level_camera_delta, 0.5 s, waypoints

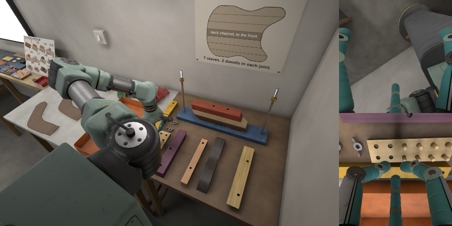R -139 685 582, 0 100 0, -85 0 -53, 19, tips 0 -18 147, 15 9 147, -15 9 147. L -574 255 75, 0 100 0, 60 0 80, 142, tips 0 82 147, 71 -41 147, -71 -41 147. Base. Camera 787, -8 70 71, 99 11 0

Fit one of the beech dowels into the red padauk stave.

R481532484500500500501t500500500i500500500m500500500 L500500500500500500500 B500500500
